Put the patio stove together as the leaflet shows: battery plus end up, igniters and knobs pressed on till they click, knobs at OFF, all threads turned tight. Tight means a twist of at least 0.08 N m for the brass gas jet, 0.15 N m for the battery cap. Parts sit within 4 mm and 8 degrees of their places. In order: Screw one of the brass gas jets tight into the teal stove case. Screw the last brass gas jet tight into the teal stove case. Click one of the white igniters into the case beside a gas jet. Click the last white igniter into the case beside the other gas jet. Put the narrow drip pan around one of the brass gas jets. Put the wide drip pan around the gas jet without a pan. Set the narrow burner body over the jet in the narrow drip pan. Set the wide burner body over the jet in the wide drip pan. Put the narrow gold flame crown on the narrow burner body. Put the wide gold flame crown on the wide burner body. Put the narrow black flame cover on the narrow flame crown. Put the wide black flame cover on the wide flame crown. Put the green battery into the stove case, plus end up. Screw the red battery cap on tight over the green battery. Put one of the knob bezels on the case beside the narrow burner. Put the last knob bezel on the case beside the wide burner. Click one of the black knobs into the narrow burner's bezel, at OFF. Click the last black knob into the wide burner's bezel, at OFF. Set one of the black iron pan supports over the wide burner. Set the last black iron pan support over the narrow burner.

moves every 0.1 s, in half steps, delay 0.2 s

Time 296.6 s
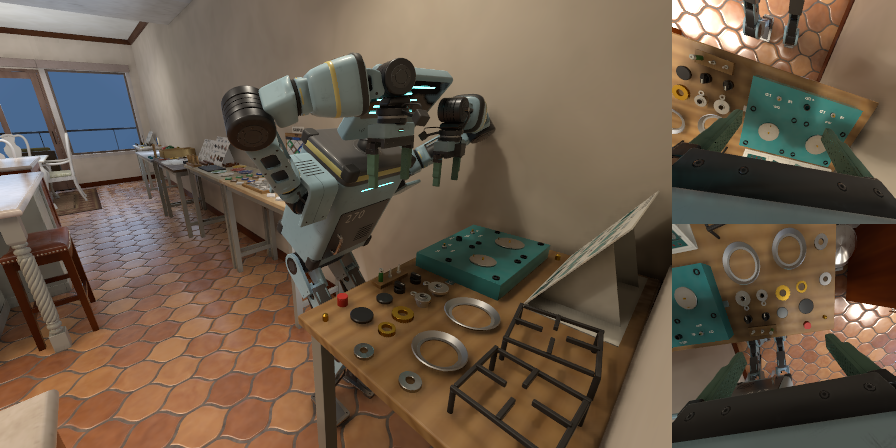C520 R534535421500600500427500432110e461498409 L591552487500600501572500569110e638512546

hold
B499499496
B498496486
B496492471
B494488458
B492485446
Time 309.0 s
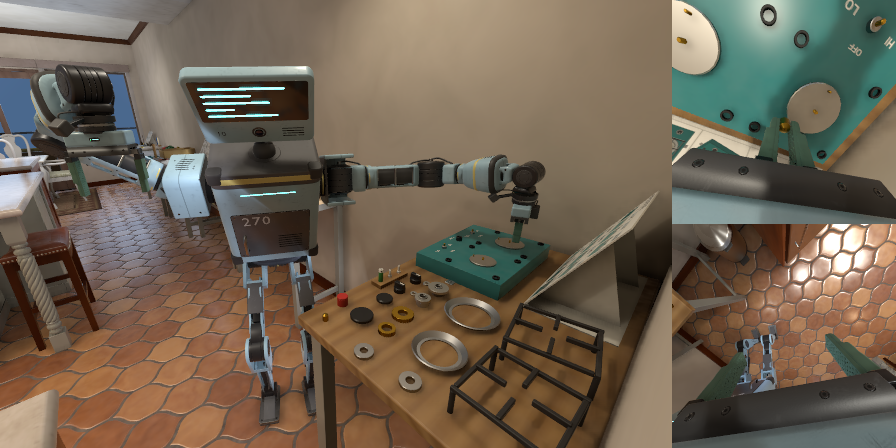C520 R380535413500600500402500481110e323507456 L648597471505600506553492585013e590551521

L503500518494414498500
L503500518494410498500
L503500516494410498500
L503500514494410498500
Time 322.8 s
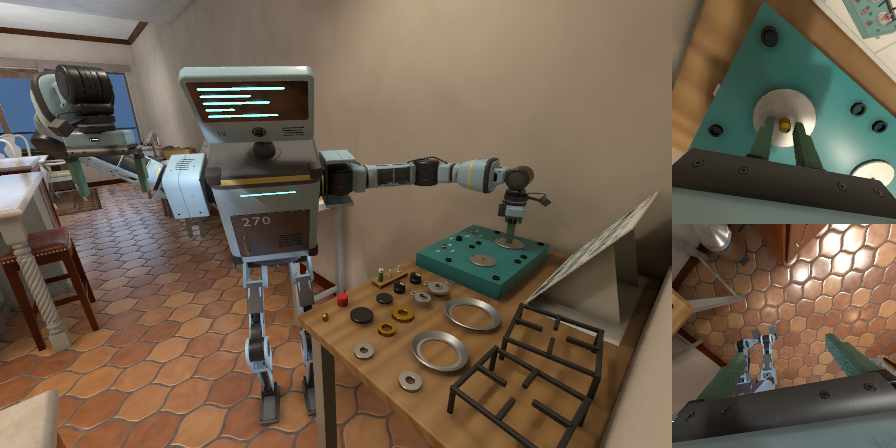C520 R380535413500600500402500481110e323507456 L650604484501600498452499412026e588552533

L500498500500452502500
L502500498502408502500
L502500498502388502500
L502498498500386500500
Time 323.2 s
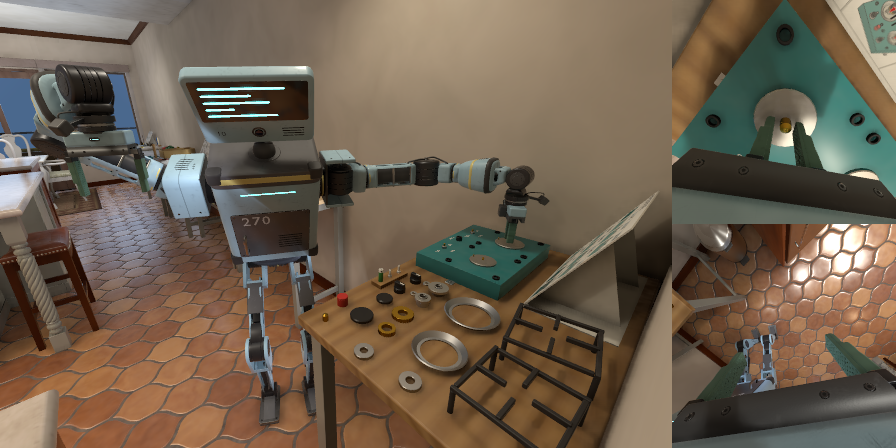C520 R380535413500600500402500481110e323507456 L650603484500600498476499403026e589552532

L502498500500386500500
L500498500500384500500
L500500500500384500500
L500500500500384500500
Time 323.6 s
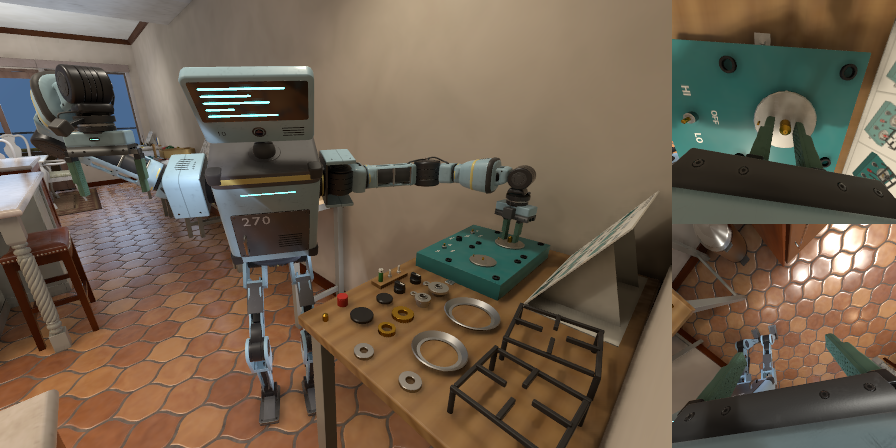C520 R380535413500600500402500481110e323507456 L651603484500600499558499419026e589552531

L500500500500384500500
L500500500500384500500
L500500500500384500500
L500500500500384500500
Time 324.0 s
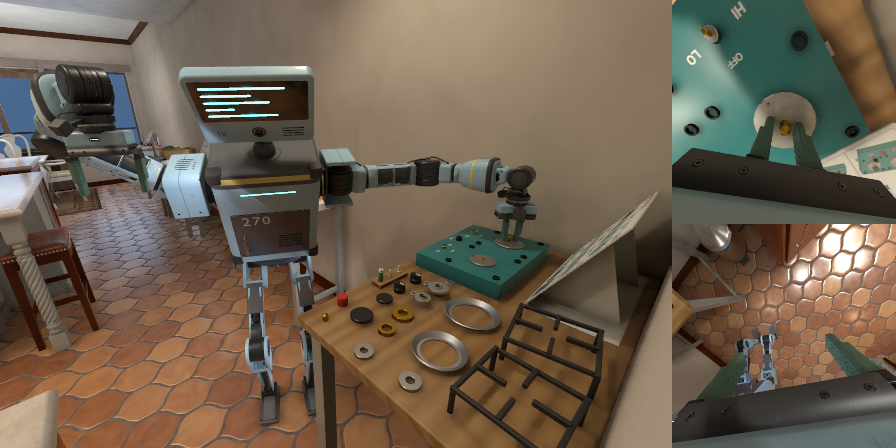C520 R380535413500600500402500481110e323507456 L651603484500600499600500493026e589551531

L500500500500384500500
L500500500500384500500
Re500500498 L500500500500384500500e500508498
L500500500500384500500
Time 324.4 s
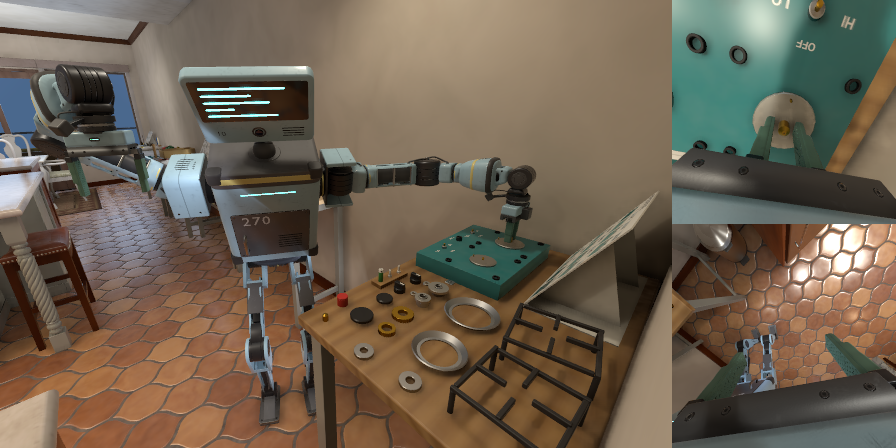C520 R380535413500600500402500481110e323507456 L651603484500600499569501572026e589551531

L500500498498372500500
L500500500500374500500
L500500502500380500500
L500500500500384500500
